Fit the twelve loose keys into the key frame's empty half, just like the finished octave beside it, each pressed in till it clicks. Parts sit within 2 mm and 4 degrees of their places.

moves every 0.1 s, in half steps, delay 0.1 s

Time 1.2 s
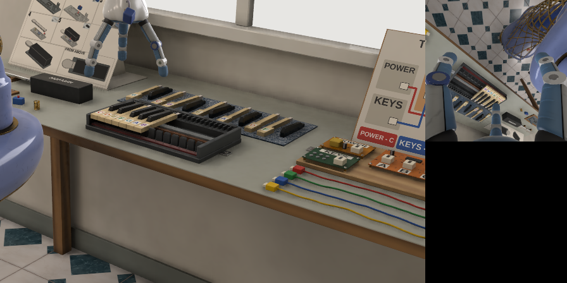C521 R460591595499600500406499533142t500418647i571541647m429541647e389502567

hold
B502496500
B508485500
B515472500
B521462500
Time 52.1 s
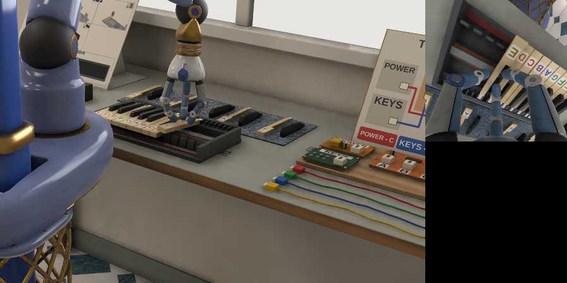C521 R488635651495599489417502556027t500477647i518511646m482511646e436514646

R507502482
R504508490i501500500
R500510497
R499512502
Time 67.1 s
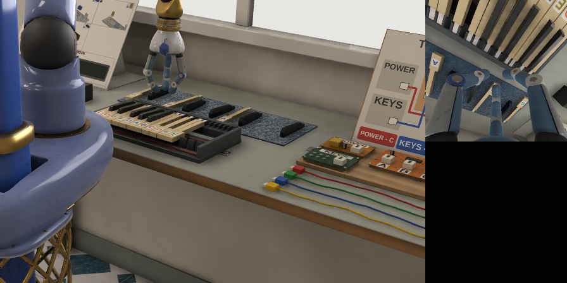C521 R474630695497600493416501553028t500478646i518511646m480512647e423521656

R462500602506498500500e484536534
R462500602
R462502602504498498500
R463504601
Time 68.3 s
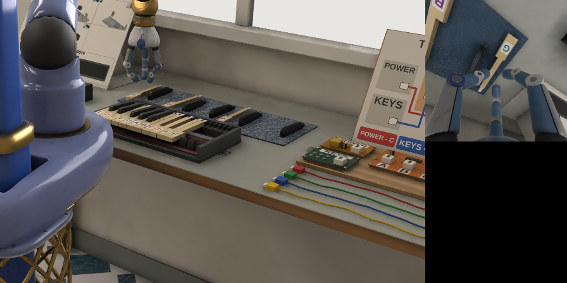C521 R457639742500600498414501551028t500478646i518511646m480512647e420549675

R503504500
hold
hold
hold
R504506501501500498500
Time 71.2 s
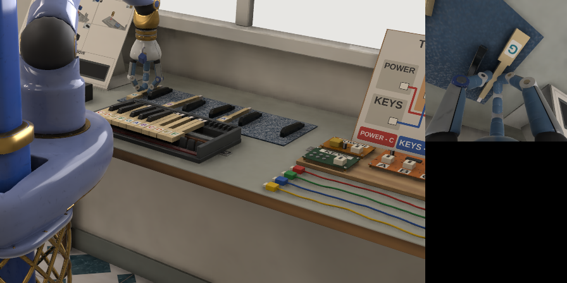C521 R459648743501600500415500552006t500485646i506507643m495507644e421554677

R500472500i484484486m516482485
R500458500
R502454494
R507454482t500523486i485483486m515481485
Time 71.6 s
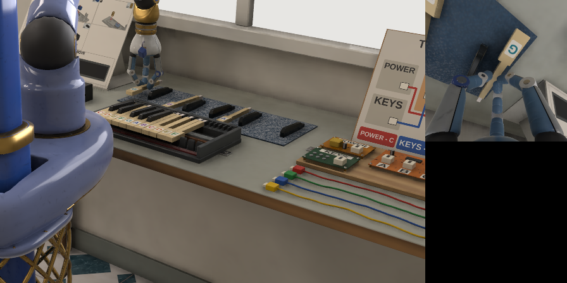C521 R459642743500600500415500552006t500485646i506507643m495507644e421551676

R517458459497500500500e491458479
R528456434496500502500e491446471
R532464417496502502500t500524486i486483487m514481486
R536480409496502502500
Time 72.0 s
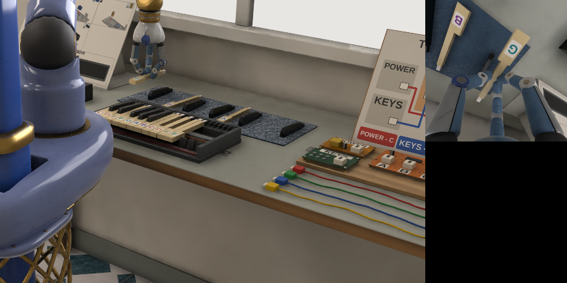C521 R462633734500600500415500552006t500484646i506506643m495506644e420541671

R537492408494500500500i487483488m513480487
R537498408494500500500
R538500406494502500500e509466471
R538500406494502500500t500525485i488482488m512480487e511470475
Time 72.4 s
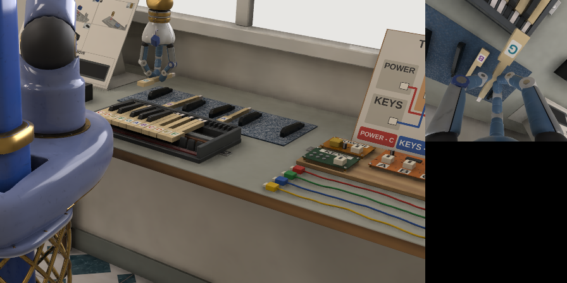C521 R470630714499600498415500553006t500484646i506506643m495506644e421529663

R537500408494502500500e515472473
R540500408494502500500m511479487e519474474
R538500406e519476474
R538500406496500502500i489482489m510479488
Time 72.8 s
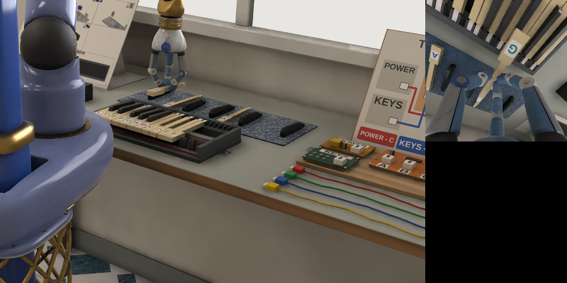C521 R478630694498600495416501554006t500484646i506506643m495506644e424522657

R537500408493500502500
R539500409
R537500408494502500500t500524487i480486483m521485482
R536500407
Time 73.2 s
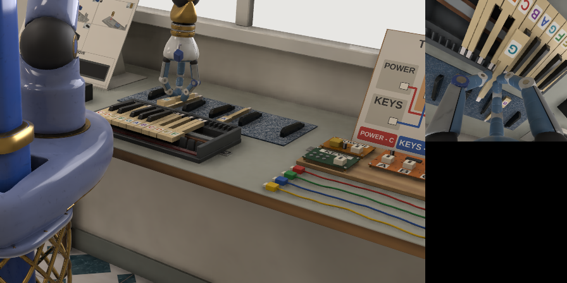C521 R486630673497600492416501554006t500484646i506506644m494506644e430517650

R537502411494502500500e524492484
R536506412e526498491
R530508425
R520508449497500500500
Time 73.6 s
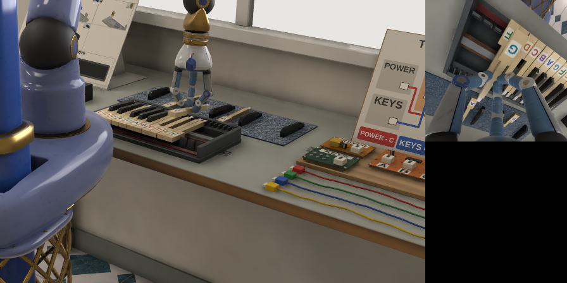C521 R493631653496599490417502555006t500485646i506507644m495507644e436514646

R512508474
R504512493
R501510498
R500506500
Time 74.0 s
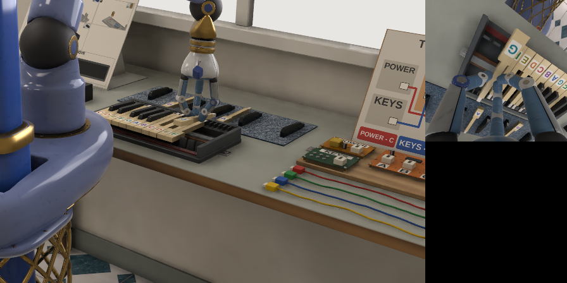C521 R496633646495599489417502555006t500485646i506507644m495507644e440515645

hold
hold
hold
hold
R500504503501502498500
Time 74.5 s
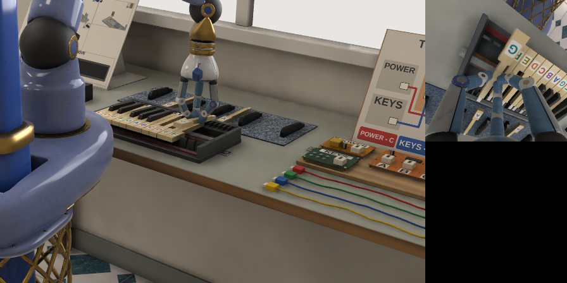C521 R496634646495599488417503555006t500485646i506507644m495507644e440515646

R500506506
R500508503503502500500
R500510503
R500512500
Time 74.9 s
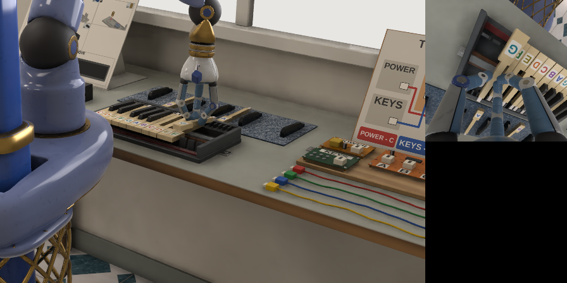C521 R496635647496599490417502556006t500485646i506507644m495507644e441516646

R500512500
R500510500
R502508501499500502500
R502506501
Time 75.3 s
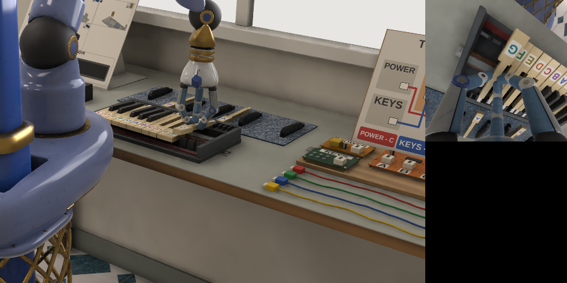C521 R496638647496599490417502556006t500485646i506507644m495507644e442517647

R502504501
R500502500
hold
hold
R500502500t500518490i485489488m516487487
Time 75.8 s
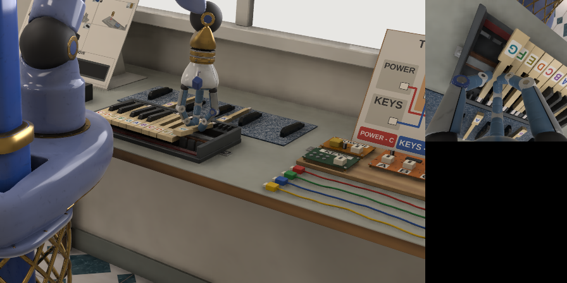C521 R496639647495599489417502556006t500485646i506507644m495507644e443518648

Rt500506497i494496496m506495496
R500502500t500499500i501500500m499500500
Rt500499500i501501500m499501500
Rt500499500i501501500m499501500
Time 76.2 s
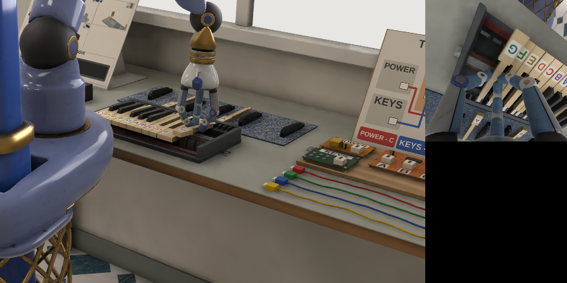C521 R496639647495599489417502556009t500483647i507507644m494507645e443518648

R500500500t500498500i502501500m498501500
R499496502t500495499i506502500m493503500
R499492502t500494499i508502501m489503501
R500486497t500497500i508502502m490502502
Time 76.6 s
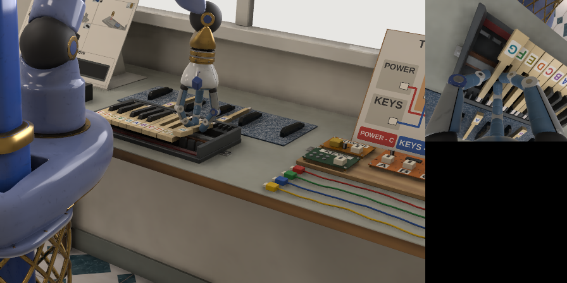C521 R496638647495599489417502556017t500479646i511509644m490510644e443518648

R502480494t500500501i506501502
R505480485
R507486477t500501500i503501501
R508496475502500501500
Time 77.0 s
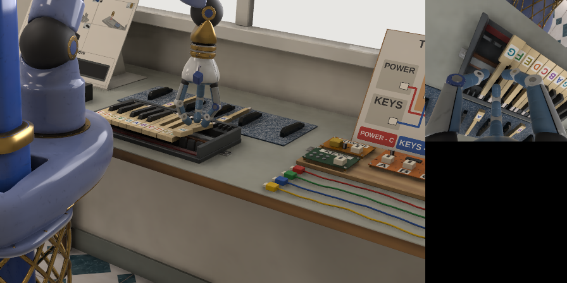C521 R497635646495599489417502556027t500477647i517510646m482511646e442516646

R507502480
R504506490
R498510499e501510511
R499512502e502510513
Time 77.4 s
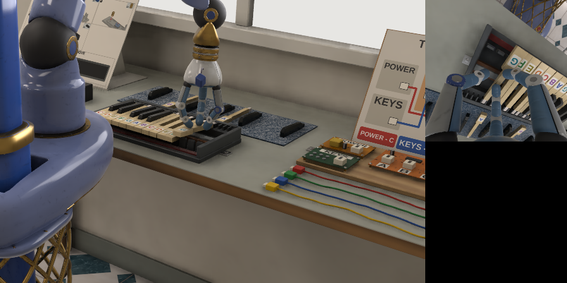C521 R498635642494599490417501556028t500478646i519511646m482511646e444515644

R499514502
R499516502m498501501
R497518500
R498520499
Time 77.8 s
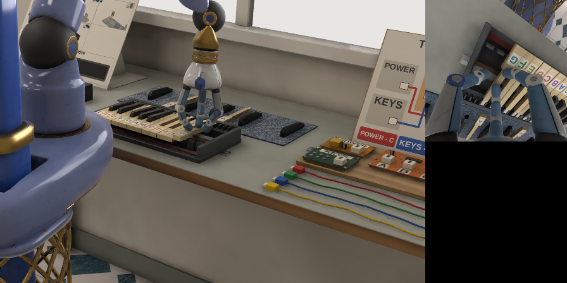C521 R497637642494599490417501556026t500478646i520510646m483509645e444516646

R498520499m496503503
R498516499i499500500m495504504
R498516499m494505505
hold
Rm493506506
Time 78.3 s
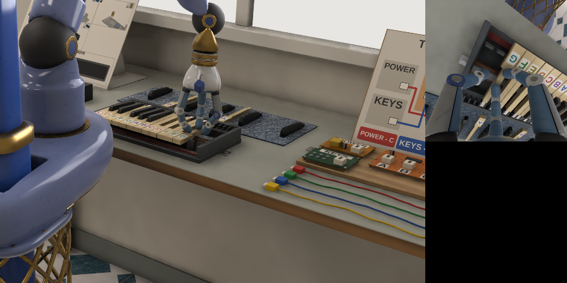C521 R497639642495599491417501556026t500478646i520511646m484508644e445517646

Ri498501501m492507506
Rm491507507
R498514499m490508507
R498494499m489509507
R498474499i498501500
R502470513m490508505
R511476528i501500500m501499499
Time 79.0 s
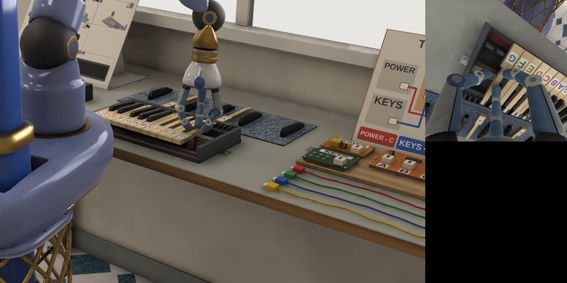C521 R497636642495599491417501556032t500478646i518512647m476515650e443515644

R523482556501498498500m506495496e497514521
R533484578504498498500i501499500m507495496e502524531
R536488589504500498500m504497497e510530535
R538494594504500498500e514534536
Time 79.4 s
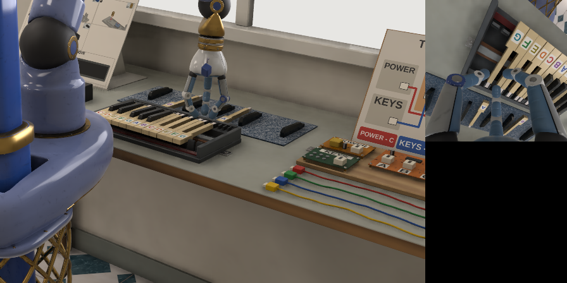C521 R502631653495600491417501556030t500478646i519511647m479513648e442517648

R538500596505498497500e518538537
R538500596507498498500e520542535
R537502595507500498500
R538504594505500497500
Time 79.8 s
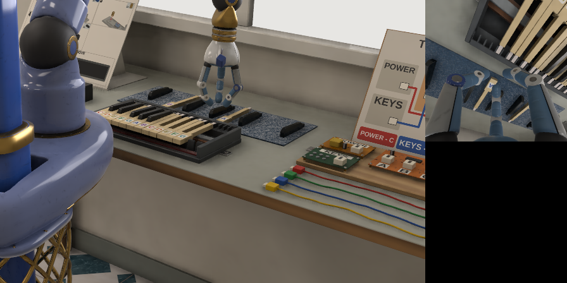C521 R511630674497600494417501555028t500478646i519511647m481511646e446526656

R539514592507500495500
R536524587
R526526565507498498500
R517526538
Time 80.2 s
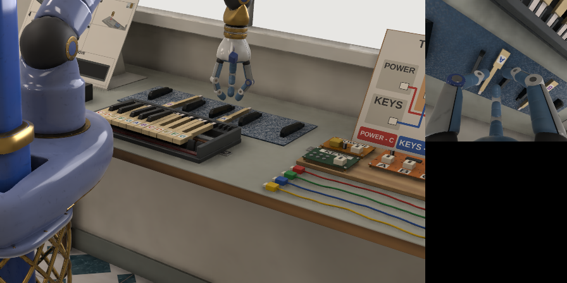C521 R519633694499600496417501555028t500478646i519511647m481511646e453538663

R510524516
R503522505e499516510
R500514500e495508506
R500508500
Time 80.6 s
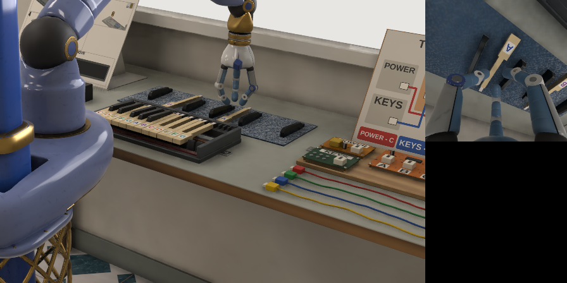C521 R521638700499600498416500554028t500478646i519511647m481511646e455544666

hold
hold
hold
R502506501501500498500
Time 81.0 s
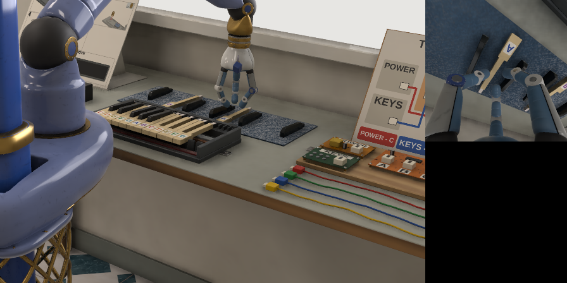C521 R521640700499600499416500554028t500478646i519511647m481511646e455545666

R503514503
R502520501501502498500
R502524501
R500524500501500498500
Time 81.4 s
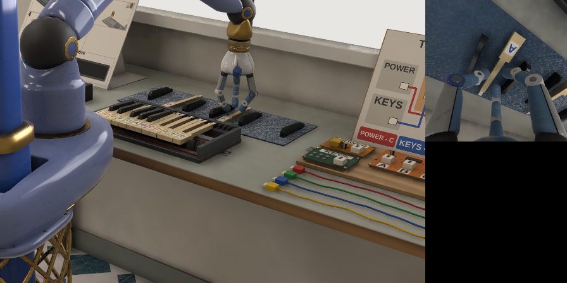C521 R522643700500600500417500555028t500478646i519511647m481511646e456546666

R500520500
R500516500
R500512500
hold
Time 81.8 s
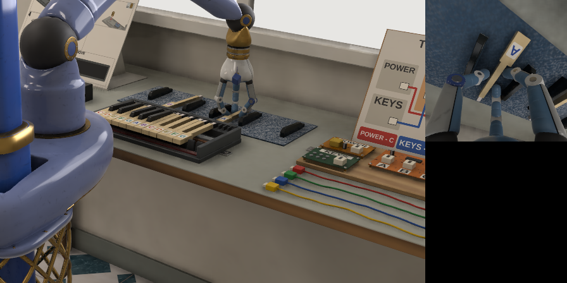C521 R522647700501600500416500555028t500478646i519511647m481511646e457548667

hold
Ri500501500
hold
Rt500503500i498499500m502499500
Rt500505500i496498500m504498500
hold
Rt500505500i496498500m504497500
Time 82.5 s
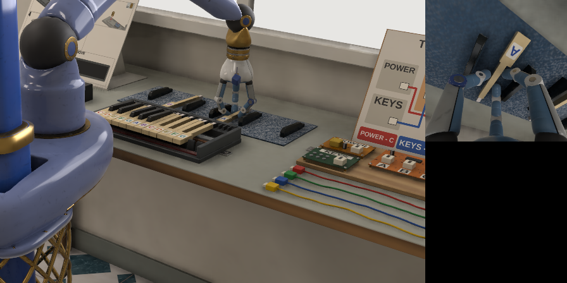C521 R522648700501600500416500555023t500481646i517510646m483510646e457548667

Rt500505500i496498500m504497500
Rt500499500m504497500
Rt500499500i501500500m505497500
Rm505496500
Rm505497500
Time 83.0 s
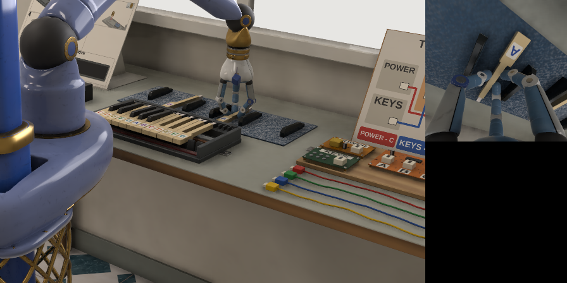C521 R522647700501600500416501555018t500482647i515509647m487508647e457548667

Rt500505498i495497498m506496497
Rt500514493i484491491m516490489
Rt500522488i475486483m524485481
Rt500524486i477485483m523484480
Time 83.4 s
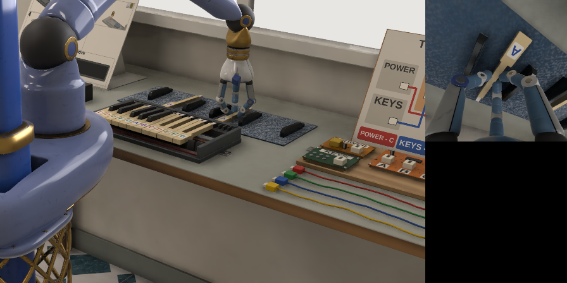C521 R522648700501600500416501555008t500483646i508507643m495506644e457548667

R498490499m517484485
R500478500
R500464500m517483485
R500454497
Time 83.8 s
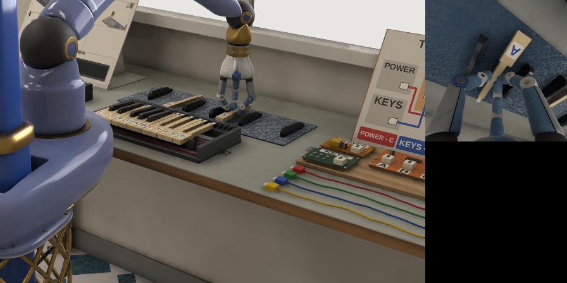C521 R522645700501600500416501555006t500484646i506506643m495506644e456547666

R496454486499500502500
R491458471t500522487m521485482
R480458446496500502500e473452482
R473458421493500502500e466444476
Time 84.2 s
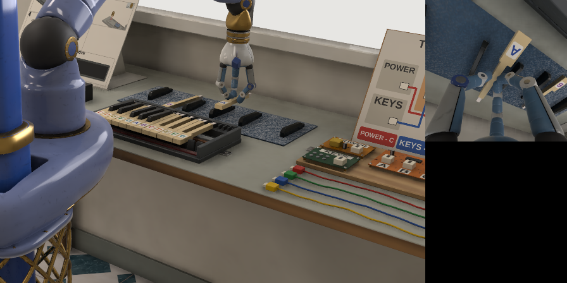C521 R520635695500600500416500555006t500484646i506506643m496506644e454540663

R469472410493500502500e469446471
R470488406493500502500e475452468
R469496404492500503500e479458469
R467498403492502503500e482462469
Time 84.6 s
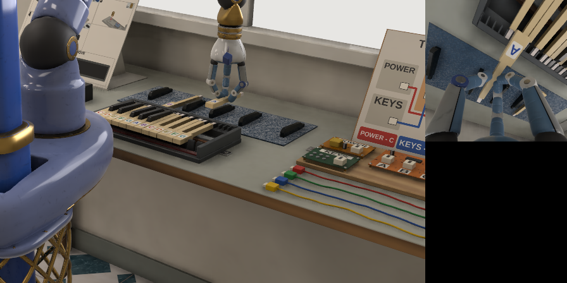C521 R513630676499600496416502555006t500484646i506506643m496506644e447528657

R467500403492502503500e485464469
R469502404e486468470
R469506407493500502500
R469508413492500503500
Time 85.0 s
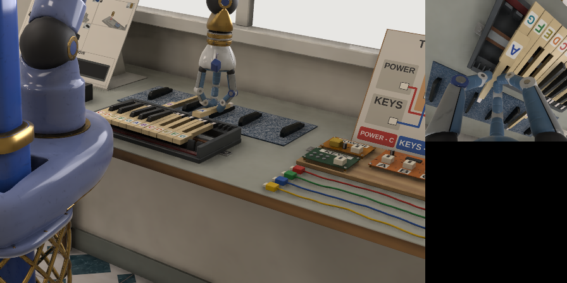C521 R506630655497600492417502555006t500484646i506506643m496506644e444519650

R480508435
R488508458496500502500
R494510482
R498512496
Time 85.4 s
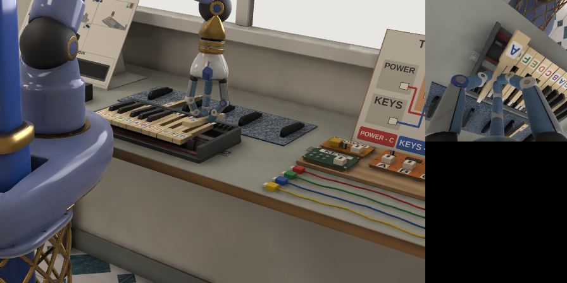C521 R501632643496599489417503555006t500484646i506506643m496506644e443515645

R500510500
hold
hold
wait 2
R502504501500502500500
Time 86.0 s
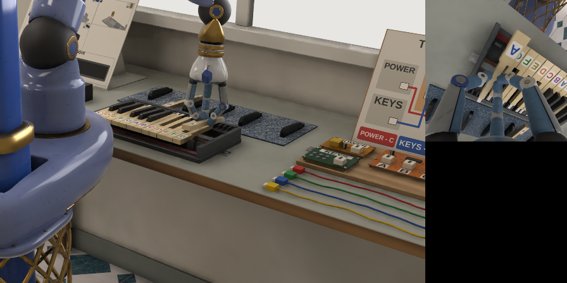C521 R501634642496599488417503555006t500484646i506506643m496506644e444516645

R503506503501506498500
R502508501
R500510500502502501500
R502512501
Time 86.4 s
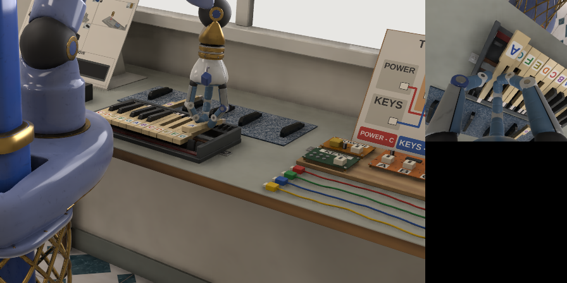C521 R502635643496599489418503558006t500484646i506506643m496506644e445517646

R502512501
R500510500
R500508500
R500506500
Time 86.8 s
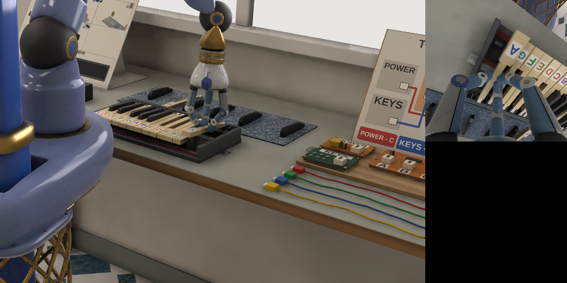C521 R502637643495599489418502558006t500484646i507506643m496507644e446518647

R499506502t500522488
hold
hold
hold
R502502501499502502500
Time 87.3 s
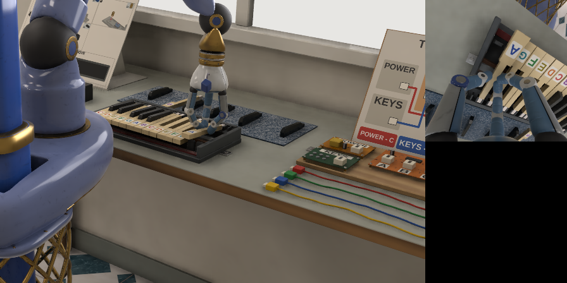C521 R502639643495599489418502558006t500484646i507506643m496507644e447519647

R500504503
R500502503499502502500
R500500500
hold
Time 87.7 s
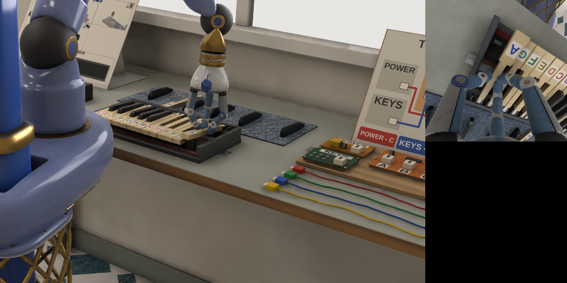C521 R502639643494599489419502559006t500484646i507506643m496507644e447519648

hold
R500502500t500512494i490493493m511492492
Rt500499500i499500500m501500500
R500502500i501500500m499500500
Rt500499500i501501500m499501500
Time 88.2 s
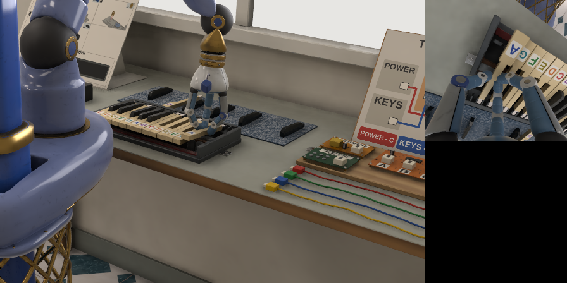C521 R502639643494599489419502559007t500483646i507507643m496507644e448520648

Rt500499500i501501500m498501500
R500500500t500498500i502501500m498501500
R499496502t500496500i503501500m497501500
R499492502e492498503
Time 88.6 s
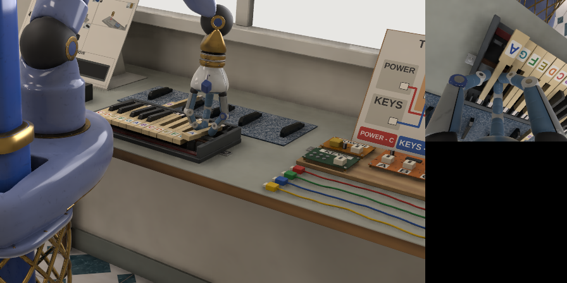C521 R502640643494599489419502559012t500481646i509508644m493509644e448520648

R498482499t500499500m497501500e487494500
R501476496498498499500t500501500i504501501m493503501
R505478485498498496500t500501500i505502502m492502502
R507484477498496496500i506502502m492502502
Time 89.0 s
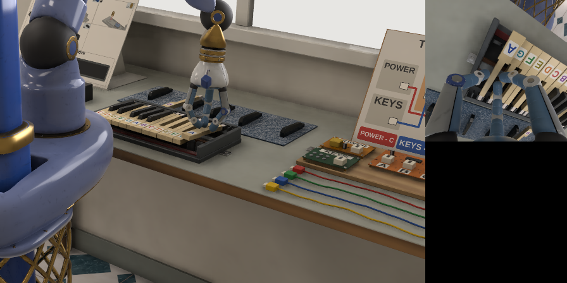C521 R502637643494599488419502559017t500478646i511509644m491509644e445518648

R507492474t500499500i505501502
R504500480498498499500m497500501
R503506490
R501510498
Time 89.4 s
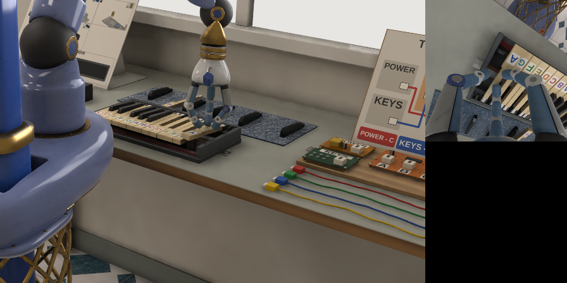C521 R503634638497599487418505557026t500478646i518510646m482511646e445516645

R499514502
R499514502
R498516499m498501501
R498520499
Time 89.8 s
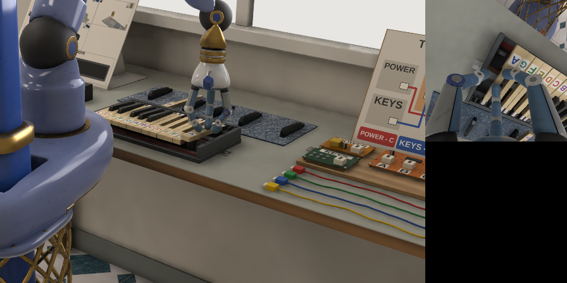C521 R503636638497599487418505556026t500478646i519510646m483510645e446517646

R498520499498500499500
R498520499i500501501m496502503
R497514497
R497514497m494503505
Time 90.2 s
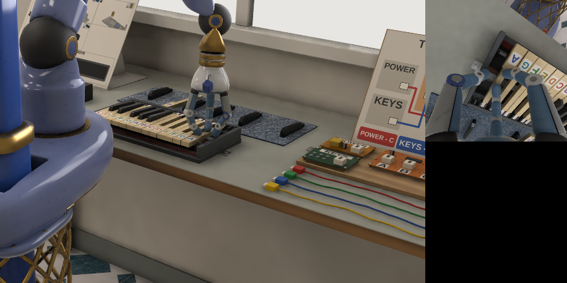C521 R503638639498599488418505557025t500478646i519510646m484509644e447518647

Rm493504505
Ri500502501m493505506
Ri500503501m492505506
Rm491506506
R498512496m490507507
R498492496i500504501m489507507
R498474499m488507507
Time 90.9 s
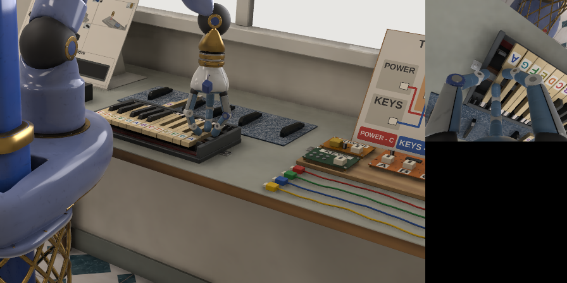C521 R503638639498599488418505557025t500478646i519511647m484509644e447518646

R497470513i501500500m490506504
R494476532500500500500i500498499m502499498e478498507
R489482559m506496496e473504516
R482484585503502500500i500499500m507496496e472506521
